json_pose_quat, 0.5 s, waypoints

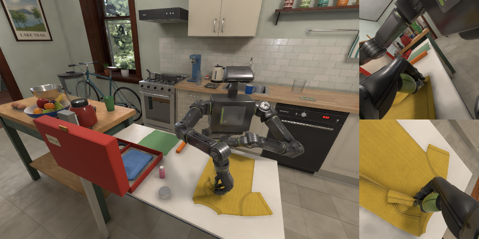R 567 -172 835, -15 -43 -89, 26 85 -46, 0, tips 15 41 124, 22 51 126, 4 51 126, -13 47 121, -27 49 109. L 250 -102 827, -16 -45 -88, 29 83 -47, 0, tips 15 -39 124, 22 -50 126, 3 -47 125, -13 -47 121, -27 -49 110. Base. Camera 1112 -336 1469, -89 -3 -45, -3 100 1
{"right": {"position": [0.567, -0.172, 0.835], "rotation": [0.042, -0.147, -0.961, 0.231], "gripper": 0.000, "thumb": [0.015, 0.041, 0.124], "index": [0.022, 0.051, 0.126], "middle": [0.004, 0.051, 0.126], "ring": [-0.013, 0.047, 0.121], "little": [-0.027, 0.049, 0.109]}, "left": {"position": [0.250, -0.102, 0.827], "rotation": [0.042, -0.165, -0.956, 0.241], "gripper": 0.000, "thumb": [0.015, -0.039, 0.124], "index": [0.022, -0.050, 0.126], "middle": [0.003, -0.047, 0.125], "ring": [-0.013, -0.047, 0.121], "little": [-0.027, -0.049, 0.110]}, "base": [0.000, 0.000, 0.000]}

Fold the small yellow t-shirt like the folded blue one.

{"right": {"position": [0.570, -0.164, 0.828], "rotation": [0.042, -0.147, -0.961, 0.230], "thumb": [0.022, 0.085, 0.096], "index": [0.018, 0.024, 0.112], "middle": [0.005, 0.036, 0.118], "ring": [-0.012, 0.047, 0.121]}, "left": {"position": [0.251, -0.100, 0.826], "thumb": [0.022, -0.082, 0.097], "index": [0.018, -0.024, 0.112], "middle": [0.006, -0.035, 0.118], "ring": [-0.012, -0.047, 0.122], "little": [-0.028, -0.049, 0.109]}}
